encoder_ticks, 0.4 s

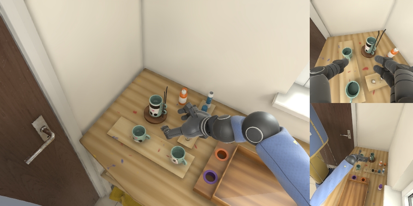R joints 58 35 -69 120 -57 -17 166, 633 122 186, 12 70 -70, 98 -17 0, 71, tips 0 -47 176, 15 46 178, -15 46 178. Torso joints 788. Camera 187 -120 971, 48 36 -80, 62 -78 2
2703,2448,1267,3412,1401,1852,3932,71,0,-47,176,15,46,178,-15,46,178,788

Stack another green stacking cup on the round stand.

2607,2539,1255,3468,1490,1780,3887,71,0,-47,176,15,46,178,-15,46,178,788
